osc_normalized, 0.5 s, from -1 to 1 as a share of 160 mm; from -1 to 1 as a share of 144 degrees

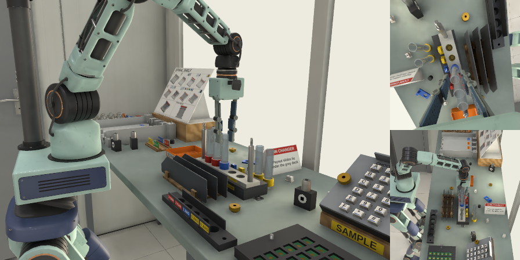R 470 -63 158, 0 1 -100, -100 -8 0, 33. Base. Camera -27 -887 383, 42 88 -21, 90 -43 0

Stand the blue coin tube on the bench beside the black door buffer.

[0.000, -0.001, 0.069, 0.000, 0.000, 0.000, 0.70, 0.000, 0.000, 0.000]
